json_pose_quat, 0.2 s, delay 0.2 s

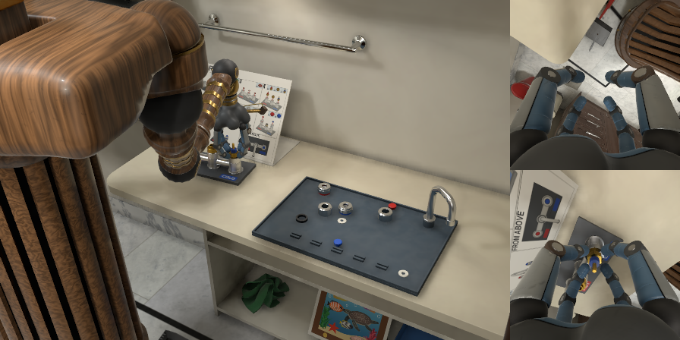R 748 1 95, 0 -1 -100, -93 37 -1, 38, tips 0 -29 179, 29 0 178, 0 29 179, -29 0 179. L 436 300 275, 0 0 -100, -26 -96 0, 60, tips 0 40 179, 39 0 179, 0 -40 179, -40 0 179. Base. Camera -692 -786 1067, 75 37 -54, 40 -91 -6
{"right": {"position": [0.748, 0.001, 0.095], "rotation": [0.000, 0.561, -0.828, 0.003], "gripper": 0.038, "thumb": [0.000, -0.029, 0.179], "index": [0.029, 0.000, 0.178], "middle": [0.000, 0.029, 0.179], "ring": [-0.029, 0.000, 0.179]}, "left": {"position": [0.436, 0.300, 0.275], "rotation": [0.001, -0.991, 0.133, -0.001], "gripper": 0.060, "thumb": [0.000, 0.040, 0.179], "index": [0.039, 0.000, 0.179], "middle": [0.000, -0.040, 0.179], "ring": [-0.040, 0.000, 0.179]}, "base": [0.000, 0.000, 0.000]}

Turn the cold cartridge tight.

{"right": {"position": [0.749, 0.001, 0.095], "rotation": [-0.002, 0.629, -0.778, 0.001], "gripper": 0.039, "index": [0.029, 0.000, 0.179], "ring": [-0.028, 0.000, 0.178]}, "left": {"index": [0.040, 0.000, 0.179]}}
